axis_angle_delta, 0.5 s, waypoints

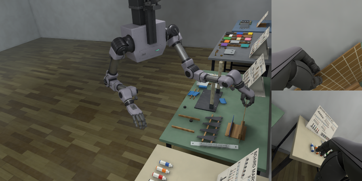R 351 -305 225, 26 -11 -96, 96 12 25, 96, tips 15 -12 123, 26 105 124, 5 106 125, -16 106 122, -40 102 103. L 641 375 232, 0 0 -100, -87 -50 0, 0, tips 15 -41 124, 21 -53 125, 5 -53 125, -11 -40 64, -27 -38 57. Base. Camera 1336 -808 1095, -78 40 -49, 51 86 -10

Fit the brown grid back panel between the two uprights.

right position: 0.0 0.0 0.0; thumb: 0.0 0.0 0.0; index: 0.0 0.0 0.0; ring: 0.0 0.0 0.0
left position: 0.0 0.0 0.8; gripper: 0.0; thumb: 0.4 -3.0 -1.5; index: -0.1 1.6 -0.7; middle: 0.0 1.4 -0.8; ring: 0.0 0.0 -0.5; little: 0.0 0.0 -0.3
base: 0.0 0.0 0.0
